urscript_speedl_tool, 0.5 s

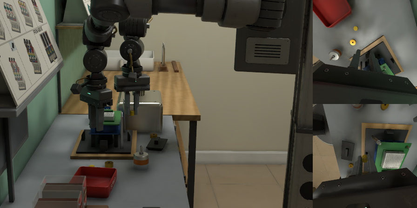R -74 437 1529, 0 100 0, -96 0 -29, 16. L -178 452 1409, 0 100 0, -66 0 75, 27. Base. Camera 1333, 0 26 97, 100 -2 0

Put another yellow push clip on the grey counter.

speedl(in_tool([0.124, -0.100, 0.158, 0.01, 0.01, 0.42]), a=5) # right
rq_move(236) # right
speedl(in_tool([0.000, 0.000, 0.000, 0.00, 0.00, 0.00]), a=5) # left
rq_move(193) # left
set_base([0.000, 0.000, 0.000])
